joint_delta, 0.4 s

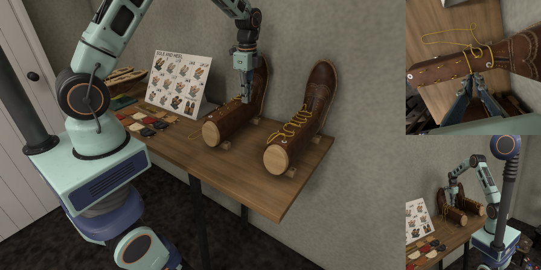R joints 16 38 7 88 -5 54 -98, 571 -110 159, 0 0 -100, 100 0 0, 6. Torso joints 438. Base. Camera -147 -558 534, 60 59 -54, 66 -75 -8

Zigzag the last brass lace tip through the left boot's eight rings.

R503500500497500502496494 B500500500
